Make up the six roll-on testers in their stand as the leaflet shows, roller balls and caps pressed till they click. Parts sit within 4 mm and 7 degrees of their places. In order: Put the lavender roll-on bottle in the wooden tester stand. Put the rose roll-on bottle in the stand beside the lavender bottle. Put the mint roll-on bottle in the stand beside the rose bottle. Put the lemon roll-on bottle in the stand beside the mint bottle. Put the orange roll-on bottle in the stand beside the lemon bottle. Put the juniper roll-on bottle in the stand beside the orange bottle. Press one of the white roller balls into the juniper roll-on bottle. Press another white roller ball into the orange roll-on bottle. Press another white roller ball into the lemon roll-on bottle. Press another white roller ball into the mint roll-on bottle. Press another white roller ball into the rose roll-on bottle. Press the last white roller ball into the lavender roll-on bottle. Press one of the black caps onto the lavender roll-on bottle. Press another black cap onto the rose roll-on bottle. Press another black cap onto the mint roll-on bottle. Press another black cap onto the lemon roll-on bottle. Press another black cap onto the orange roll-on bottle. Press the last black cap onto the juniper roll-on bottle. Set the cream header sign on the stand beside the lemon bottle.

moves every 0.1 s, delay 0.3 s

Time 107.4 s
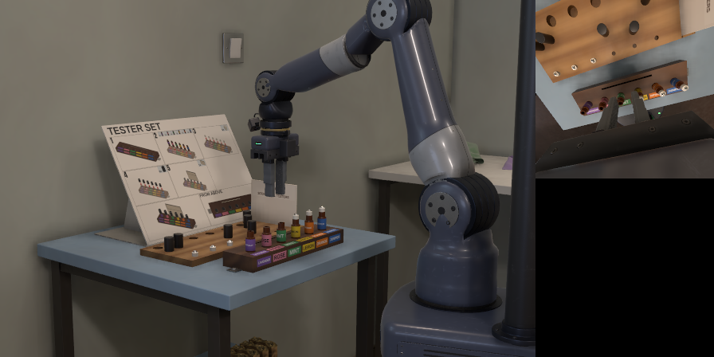C509 R503581666501600500563500578026e558488616

R475529500
R485526500
R494521500
R499514500
R501507500
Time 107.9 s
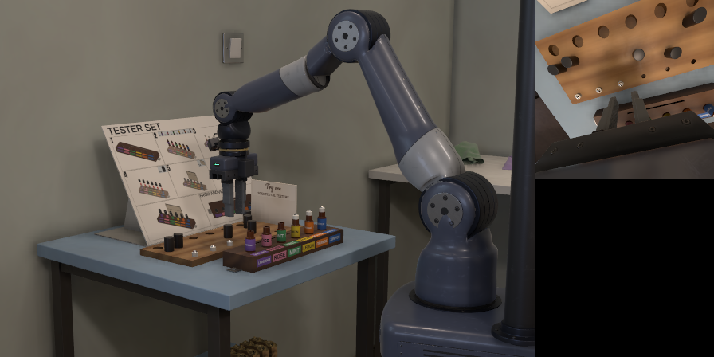C509 R485594666501600500562500579026e544497623

hold
hold
hold
hold
hold
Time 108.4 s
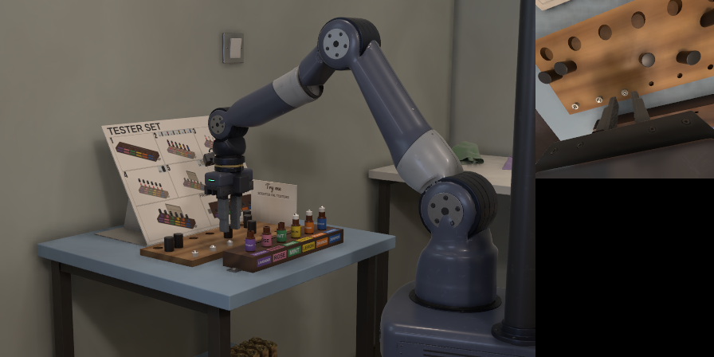C509 R483599666500600500562500579026e542499623

hold
hold
R501509500
R501519500
R500520500
R500514499
R501507499
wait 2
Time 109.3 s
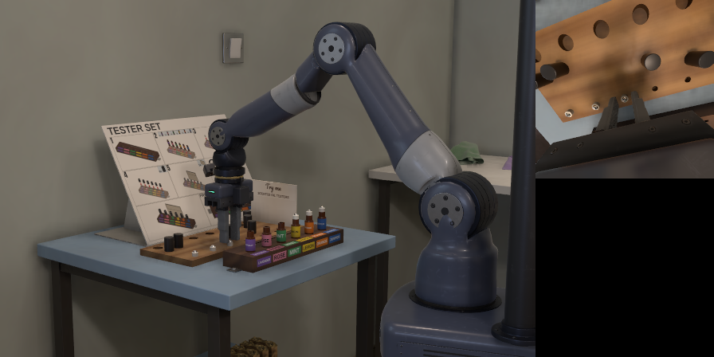C509 R483607666501600500562500579026e540501625

R501499500500499500474
hold
hold
hold
hold
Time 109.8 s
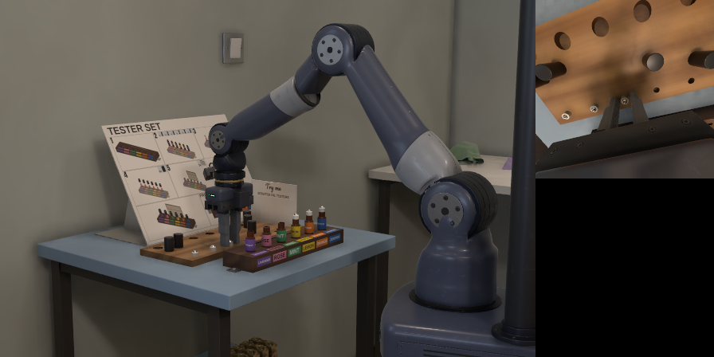C509 R483608666501600500561500579013e540501625

hold
R501488500
R502475499
R508462497500501501500
R515456495
R525454491500501500500
R533459488
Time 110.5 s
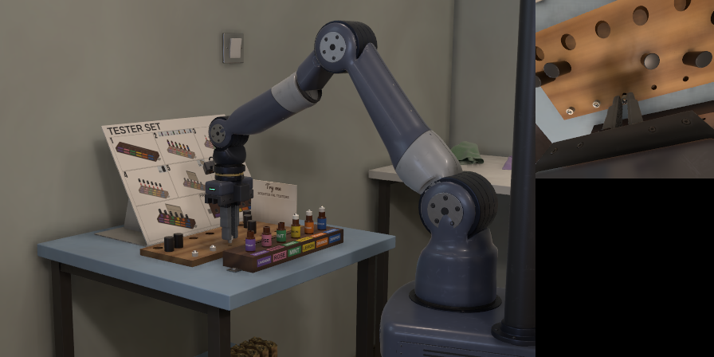C509 R484601666500600500561500579012e544497623

R541468486500501500500
R544480485500502499500
R540497486
R532513489
R518519494
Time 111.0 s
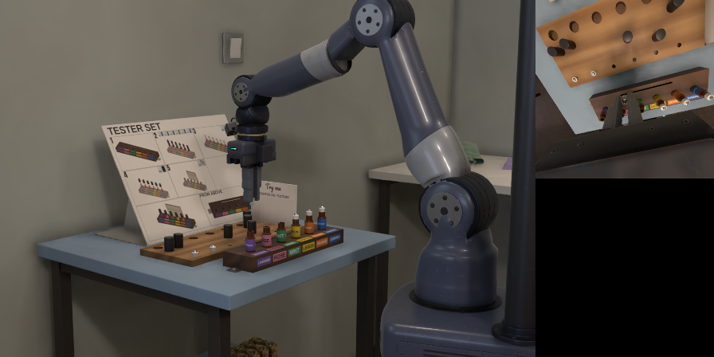C509 R500580660499600500563500578012e563485611

R507516498
R501509499
hold
R500500500
hold
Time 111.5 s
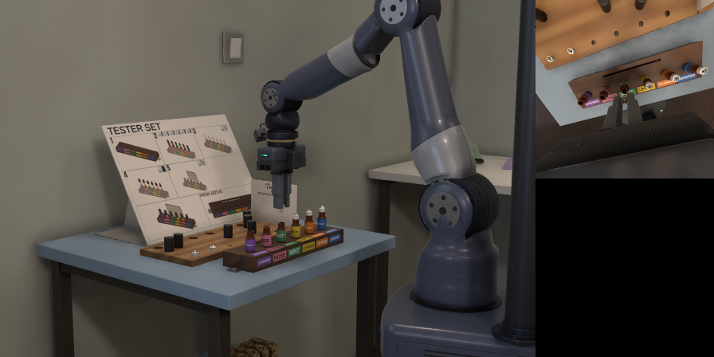C509 R512586656500600500563500577012e566484609

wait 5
R501501500
R501503500
R500505500
R500505500500501501500
R500505500
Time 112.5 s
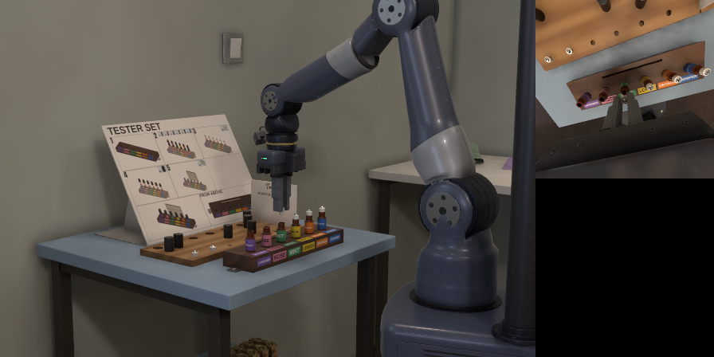C509 R512587656500600500563500577012e566484610

R501505500500500500500
R501506500
R500506500
R500505500
R501505500
